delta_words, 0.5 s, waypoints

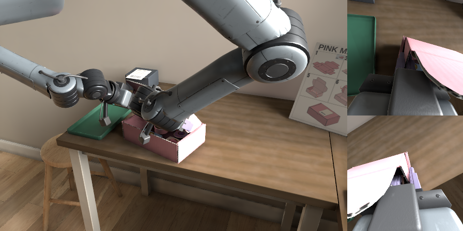R 29 460 792, 47 65 60, 76 6 -65, 24. L -132 460 912, 46 65 61, 83 -6 -56, 7. Base. Camera 1289, 0 48 88, 100 1 0

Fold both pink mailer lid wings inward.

R left 25 up 27 near 40 tipaway 4 ccw 3 tipleft 1 open 22 L right 0 tipaway 0 open 1 B500500500
